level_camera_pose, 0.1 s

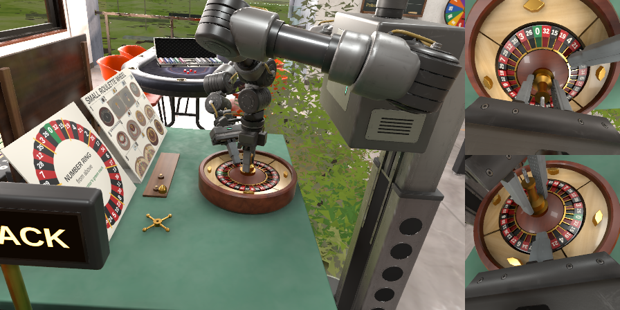R 45 498 955, 34 67 -66, -89 0 -46, 0. L 79 475 889, 0 100 -1, 33 1 94, 35. Base. Camera 557, 3 45 89, 100 -6 0
R511624489534567434411500454000 L520619472500600499533501594035 B500500500

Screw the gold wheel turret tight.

R511625489534567434411500454000 L520619472500600500577500564000
